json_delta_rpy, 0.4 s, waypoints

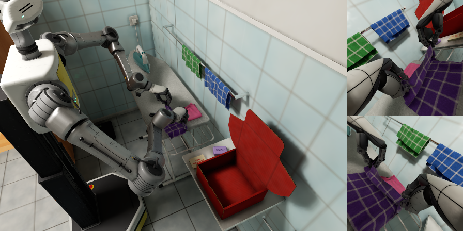R 610 -85 110, 24 14 -96, 83 48 27, 0, tips 18 48 133, 25 59 136, 6 58 135, -11 54 131. L 595 105 97, 24 -12 -96, -86 44 -27, 0, tips 19 -49 132, 25 -62 136, 6 -57 134, -11 -54 132. Base. Camera 283 -881 999, 24 67 -70, 92 -39 -6

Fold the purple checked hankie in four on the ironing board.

{"right": {"position": {"x": -29.9, "y": -5.0, "z": -22.4}, "rotation": {"roll": 3.0, "pitch": -5.1, "yaw": -0.1}, "thumb": {"thumb_x": 0.9, "thumb_y": 15.3, "thumb_z": -7.0}, "index": {"index_x": -1.7, "index_y": -12.8, "index_z": -5.1}, "middle": {"middle_x": -0.2, "middle_y": -4.4, "middle_z": -2.1}}, "left": {"position": {"x": -24.9, "y": -4.8, "z": -19.4}, "rotation": {"roll": -3.0, "pitch": -5.5, "yaw": 2.5}, "thumb": {"thumb_x": 1.0, "thumb_y": -13.8, "thumb_z": -6.1}, "index": {"index_x": -2.3, "index_y": 12.0, "index_z": -4.5}, "middle": {"middle_x": -0.1, "middle_y": 3.0, "middle_z": -2.0}}}
